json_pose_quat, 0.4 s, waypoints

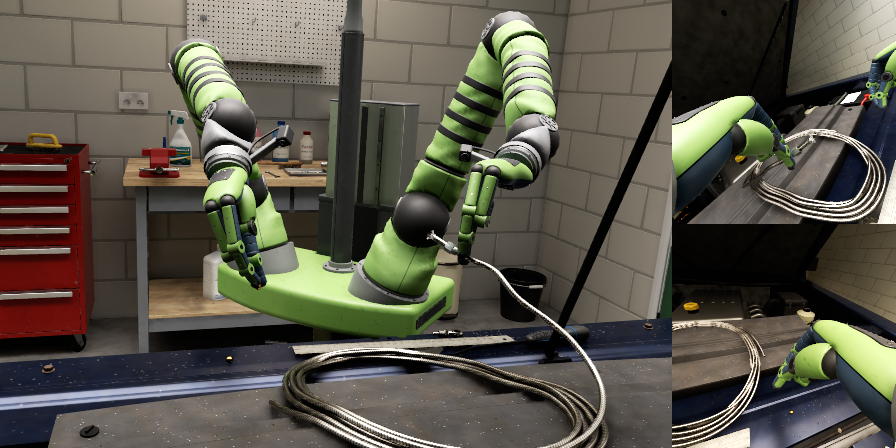R 676 256 122, 6 46 -89, 97 19 17, 0, tips 16 38 146, 15 50 144, 7 34 70. L 545 482 166, 54 -8 -84, -84 -9 -54, 0, tips 14 -33 146, 14 -50 144, 7 -37 66. Camera 1301 707 368, -86 -47 -22, -49 87 5
{"right": {"position": [0.676, 0.256, 0.122], "rotation": [0.122, -0.602, -0.762, -0.205], "gripper": 0.000, "thumb": [0.016, 0.038, 0.146], "index": [0.015, 0.050, 0.144], "middle": [0.007, 0.034, 0.070]}, "left": {"position": [0.545, 0.482, 0.166], "rotation": [0.164, -0.699, 0.656, -0.233], "gripper": 0.000, "thumb": [0.014, -0.033, 0.146], "index": [0.014, -0.050, 0.144], "middle": [0.007, -0.037, 0.066]}}

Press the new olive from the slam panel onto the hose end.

{"right": {"position": [0.636, 0.284, 0.143], "rotation": [0.158, -0.480, -0.795, -0.337], "thumb": [0.015, 0.043, 0.145], "index": [0.016, 0.041, 0.140], "middle": [0.007, 0.034, 0.068]}, "left": {"position": [0.544, 0.482, 0.166], "thumb": [0.017, -0.067, 0.140], "index": [0.020, -0.021, 0.128], "middle": [0.006, -0.037, 0.065]}}
